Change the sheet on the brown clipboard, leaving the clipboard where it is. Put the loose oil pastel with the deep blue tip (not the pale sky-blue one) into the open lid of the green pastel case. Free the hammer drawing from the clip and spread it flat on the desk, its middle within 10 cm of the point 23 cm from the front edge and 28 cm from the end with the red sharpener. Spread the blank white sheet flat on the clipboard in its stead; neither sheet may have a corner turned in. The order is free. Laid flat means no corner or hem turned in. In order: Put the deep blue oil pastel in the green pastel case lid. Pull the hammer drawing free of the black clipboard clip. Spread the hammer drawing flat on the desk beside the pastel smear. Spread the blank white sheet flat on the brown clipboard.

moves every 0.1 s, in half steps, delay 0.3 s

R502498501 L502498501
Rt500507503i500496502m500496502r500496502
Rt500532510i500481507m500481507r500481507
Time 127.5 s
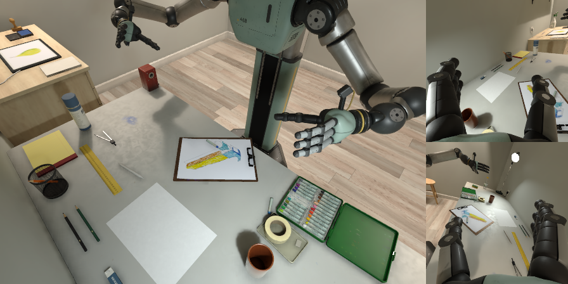C547 R431597469552507415424458450126t500425645i523574647m500574647r477574647e447609581 L548596348401509492495530595126t500576645i523426647m500426647r477426647e647621416

Rt500566508i500458510m500458510r500458510
Rt500593493i500446508m500446508r500446508
Rt500593476i500450502m500450502r500450502
Ri500468499m500468499r500468499
hold
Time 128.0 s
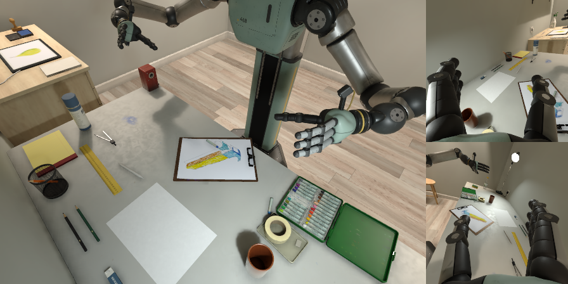C547 R431597468552507415424458450093t500447653i523558653m500558653r477558653e447609581 L548596348401509492495530595126t500576645i523426647m500426647r477426647e647621416

Rt500523485
Rt500517488m500483499
Rt500518486m500479498 Li500498499r500498499
Rt500515487m500479498 Li500490495r500490495
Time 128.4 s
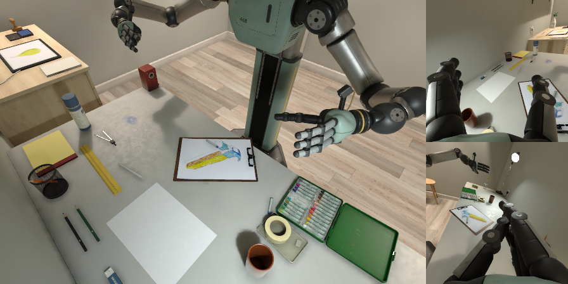C547 R431597468552507415424458450000t500518645i523512656m500528658r477512656e447609581 L548596348401509492495530595126t500576645i523426647m500426647r477426647e647621416

Rt500517484 Li500486493r500486493
Rt500517484m500481498 Li500480489r500480489
Rt500518483 Li500484491r500484491
Rt500518483m500483499 Li500487491r500487491
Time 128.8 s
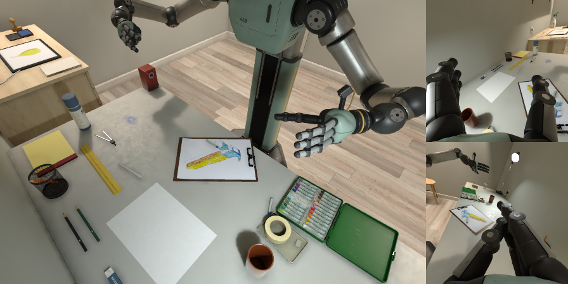C547 R431597468552507415424458450000t500520644i523509655m500531658r477509655e447609581 L548596348401509492495530595126t500576645i523421644m500426647r477421644e647621416

Rt500516484m500486499 Li500491492r500491492
Rt500514485m500483499
Rt500512487
Rt500513486m500483499 L498504508499500497500t500496500m500504500
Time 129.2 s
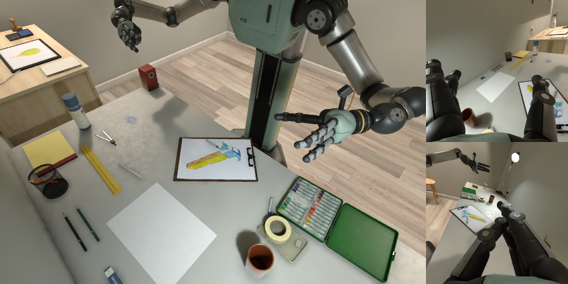C547 R431597468552507415424458450000t500520642i523509655m500532658r477509655e447609581 L548596348401509492495530595126t500576645i523402633m500426647r477402633e647621416

Rt500514485m500485499 L493512517498502492500t500493500m500508500
Rt500514485m500493500 L482526531496506484500t500490500m500510500
Rm500487499 L470540547495508474500t500489500m500510500
Rt500515485m500493500 L461554563493510464500t500490500m500510500
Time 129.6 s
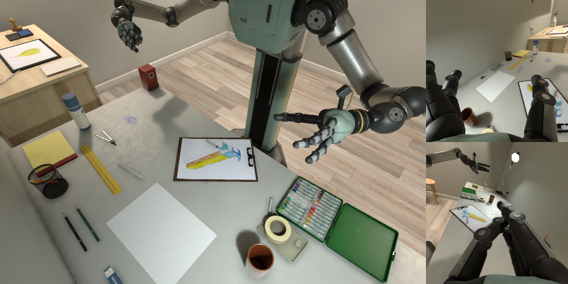C547 R431597468552507415424458450000t500517642i523509655m500529658r477509655e447609581 L547597349401510492496530595126t500574645i523398629m500428647r477398629e647621416

Rt500518482m500487499 L455566573492512458500t500492500m500511500
Rt500515486m500493500 L453570577493512457500t500494500m500511500
L451568576491512456500t500494500m500511500
Rt500515487 L453564572492512458500t500494499m500511498
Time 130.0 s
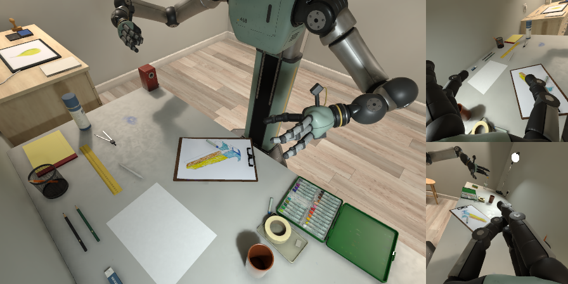C547 R431597469552507415424458450000t500516641i523509655m500529658r477509655e447609581 L540607360405532498509534594103t500562646i523398629m500441647r477398629e650617414

L457558565494512462500t500493499m500511494
Rt500518485m500488499 L462554561494510466500t500492499m500511489
Rt500515487m500493500 L466550554493510468500t500492500m500511487
Rt500518485m500488499 L469550554495510469500t500491497m500510489e419508448
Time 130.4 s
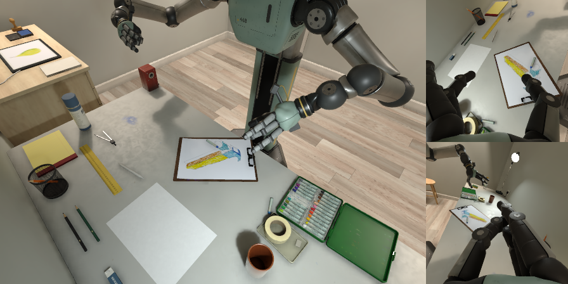C547 R431597469552507415424458450000t500516641i523509655m500529658r477509655e447609581 L529623376420560503528533590083t500555645i523398629m500454646r477398629e650607405

Rt500514488m500493499 L468546551494508471500t500491494m500510494e399536459
Rt500515488m500493499 L467544553496508472500t500490490m500511497e393528461
Rt500515488m500488498 L466542550496510472500t500491488m500506499e402494454
Rm500492498 L469542549496510472500t500490489m500505500e411462450
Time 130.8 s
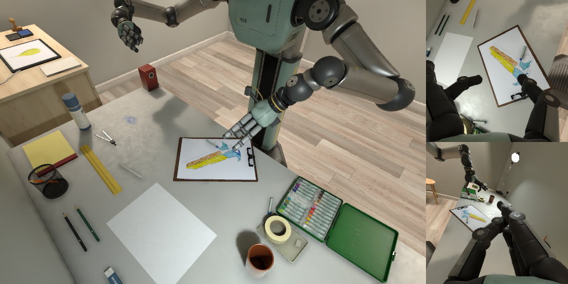C547 R431597469552507415424458450000t500517641i523509655m500529658r477509655e447609581 L523634386435576505540529587063t500548645i523398629m500467633r477398629e638601392

Rt500516488m500492498 L469542549494508471500t500491492m500504500e406446450
Rt500515489m500494498 L469544549494508471500t500492496m500504500e398444457
Rt500511491m500488498 L469546549494508471500t500493499e387446467
Rt500511490m500483498 L467552553494508471500t500494501e372452481
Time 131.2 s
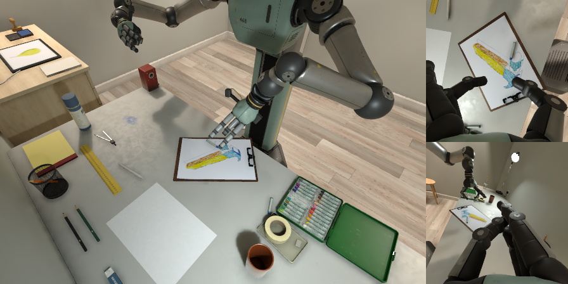C547 R430597469552507415424458450000t500518640i523509655m500529658r477509655e447609581 L515645398454589506552521583039t500534631i523398629m500477631r477398629e618601383

Rt500510491m500486499 L461564558494510466500t500498501e352456495
Rt500509492m500483498 L461570551493510468500t500496499i500501501m500506497r500501501e359462508
Rt500510490m500487499 L466568534495508476500t500499500i500500501m500501500r500500501e388474518
R503498502t500509491m500483498 L478562515498504487500t500496500m500499501e430488517
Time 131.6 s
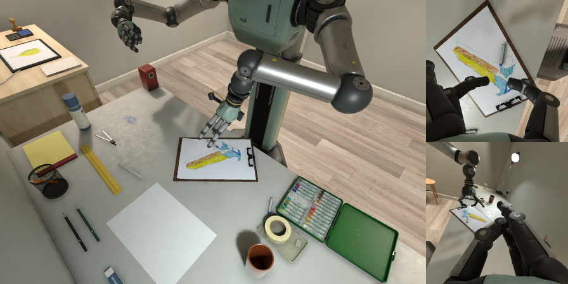C547 R430597469552507415424458450000t500522638i523509655m500530657r477509655e448609581 L508656409475597504560513579028t500526629i523398629m500480631r477398629e594590376

Rt500510490m500487500 L486554501t500496499i500502502m500504499r500502502e464492509
Rt500510490m500483499 L490542494500500500500t500497500i500501500m500498501r500501500e480498507
Rt500509491m500487500 L493526496t500499500e490506506
Rt500510490 L497514498e495510504
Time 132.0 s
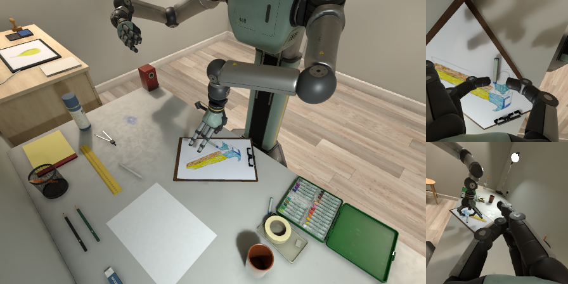C547 R430597469552507415424458450000t500522638i523509655m500530657r477509655e448609581 L501671415490600502565505576025t500524629i523397629m500481630r477397629e570584379

Rt500510491m500487499 Li500498499r500498499e500502500
Rt500511490 L502498501i500500501r500500501
Rt500510491m500487498 Li500499500r500499500
Rt500512490m500487498 Li500501501r500501501
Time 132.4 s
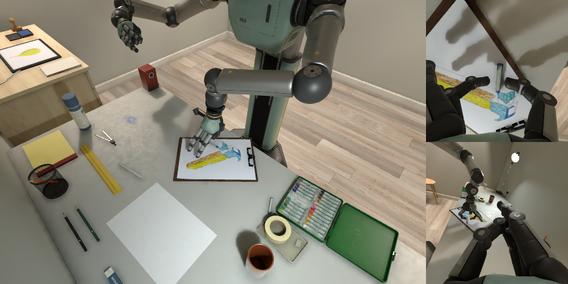C547 R430597469552507415424458450000t500520638i523509655m500531658r477509655e448609581 L499676414490600502565505576024t500522629i523398629m500480631r477398629e567584380

Rt500510492
Rt500511491m500486498
Rt500510492m500485498 L504498500
Rt500511490m500488499 Li500499499r500499499
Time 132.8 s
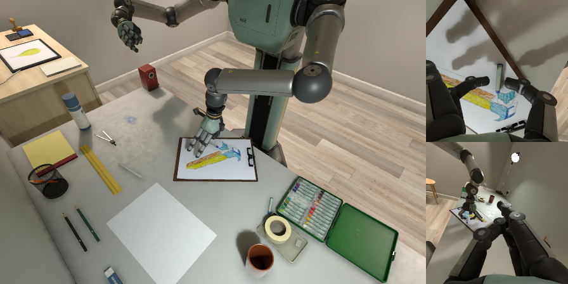C547 R430597469552507415424458450000t500521638i523509655m500530657r477509655e448609581 L499676414490599502565505576024t500522629i523398630m500480631r477398630e567584379

Rm500484498
Rt500509492m500488500
Rt500510491m500484499
Rt500509491m500487500
Rt500511490 L505500499i500498498r500498498
Rt500510491m500486499 L509502496
Rt500511490 L512504495
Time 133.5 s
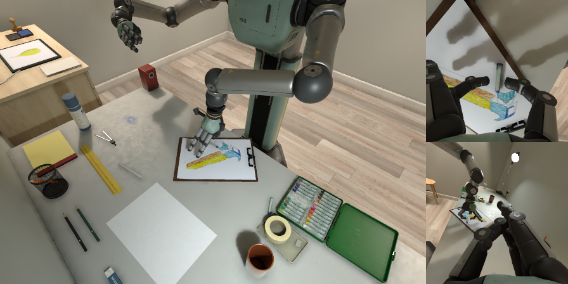C547 R430597469552507415424458450000t500522638i523509655m500531657r477509655e448609581 L499676414490599502565505576024t500522629i523399631m500480631r477399631e567584379

Rt500511491m500486498 L512504495
Rt500509493m500486498 L509504496
Rt500510492 L508504498
Rt500509493m500485498 L505506499
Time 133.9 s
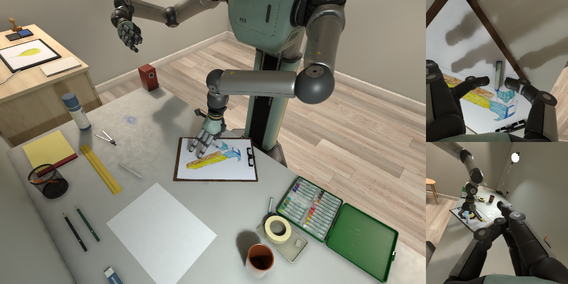C547 R430597469552507415424458450000t500521638i523509655m500531658r477509655e448609581 L501677413490599502565505576024t500522629i523399631m500480631r477399631e569584379

Rt500510492m500487498 L504508500
Rt500509492m500484498 L503510499
Rt500510491m500487499 L503510499
Rm500483498 L502510501
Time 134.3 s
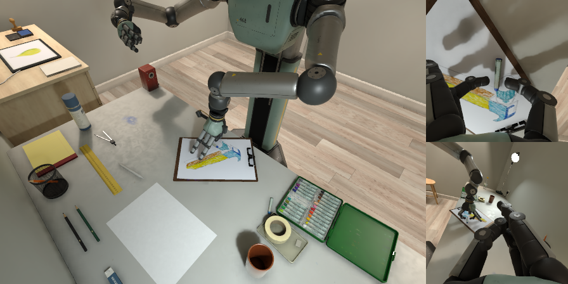C547 R430597469552507415424458450000t500522638i523509655m500530657r477509655e448609581 L502678413490599502565505576024t500522629i523399631m500480631r477399631e570585379

Rt500509491m500487500 L502510501
Rt500511489m500483499 L502508501
Rt500508492m500486499 L503498499
Rt500509491
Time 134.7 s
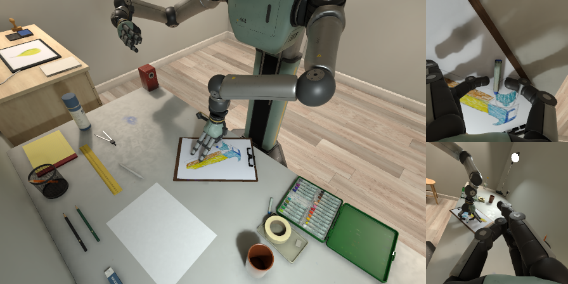C547 R430597469552507415424458450000t500523637i523509655m500531657r477509655e448609581 L502681413490600502565505576024t500521628i523399631m500480631r477399631e570586379

Rt500509492 L500498500
Rt500508493m500485498
Rt500510492
Rt500509493m500487498 Lt500500501
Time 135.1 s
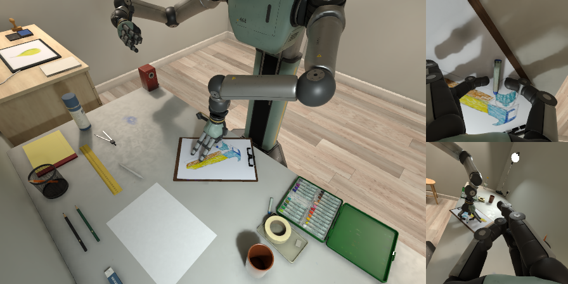C547 R430597469552507415424458450000t500522637i523509655m500531657r477509655e448609581 L502681413490600502565505576024t500522628i523399631m500480631r477399631e570587379

Rt500510492m500484497 Lt500497501i500498498m500504500r500498498
Rt500508493m500487499 Lt500495501m500505500
Lm500505500
Rm500488500 Lt500496500i500498498m500505500r500498498
Rt500508493m500487499 Lt500497500m500505500
Rt500509492 Lt500497500m500505500
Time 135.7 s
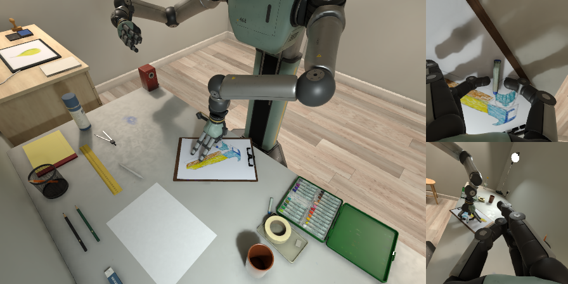C547 R430597469552507415424458450000t500523637i523509655m500531656r477509655e448609581 L502681413490600502565505576020t500520629i523399631m500482631r477399631e570587379

Rt500507494m500485498 Lt500497500m500505500
Rm500487498 Lt500496500m500505500
Rt500509493m500484497 Lt500496500m500506500
Rm500487499 Lt500499499m500503498
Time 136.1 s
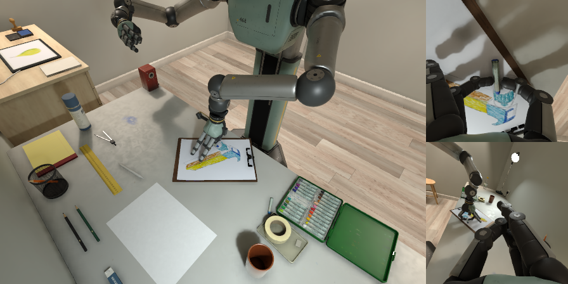C547 R430597469552507415424458450000t500523637i523509655m500532657r477509655e448609581 L502681413490600502565505576011t500516629i523400632m500488631r477400632e570586379

Rt500507494m500488499 Lt500497498i500500499m500506496r500500499
Rt500507493m500488500 L501502498t500496497i500503503m500507495r500503503
Rt500508492 Li500505504m500507497r500505504
Rt500506494m500486499 L503500499i500505504m500506497r500505504
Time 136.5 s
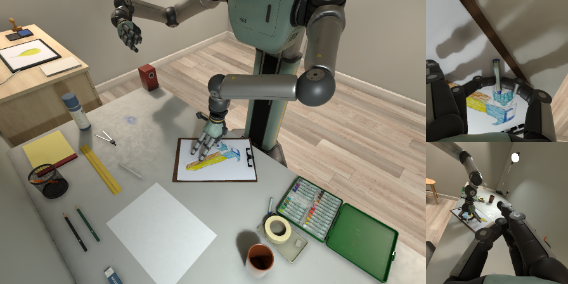C547 R430597469552507415424458450000t500524637i523509655m500531656r477509655e448609581 L502680413490600502565505576006t500515630i523400632m500491632r477400632e570586379

Rt500507494m500486499 Li500504503
Rt500508493m500484498 Li500504503r500505504
Rm500487498
Rt500511491m500484497
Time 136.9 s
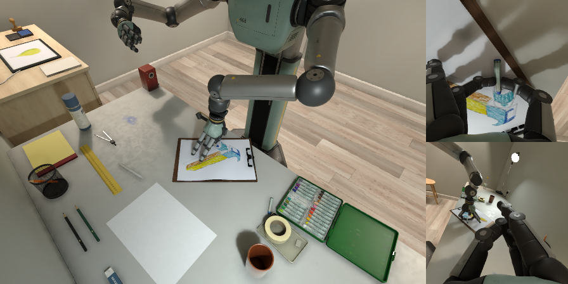C547 R430597469552507415424458450000t500524636i523509655m500532657r477509655e448609581 L502681413490599502565505576005t500514629i523405636m500492631r477403635e570587379

Rt500508494m500487499
Rt500508493
Rm500487500
Rt500507494 L503498502
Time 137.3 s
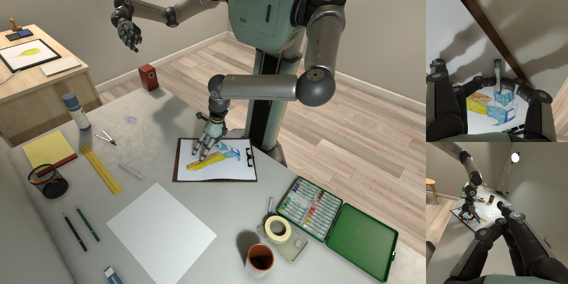C547 R430597469552507415424458450000t500524636i523509655m500531656r477509655e448609581 L501681412490599501565506576005t500514629i523409638m500492631r477405635e570586379

Rt500508493m500483498 L504490500
Rt500507493m500483498 L505482499
Rt500510491m500486498 L508468493
Rt500507494m500486498 L516452488e512462488
Rt500508494m500487498 L528444479e524442482
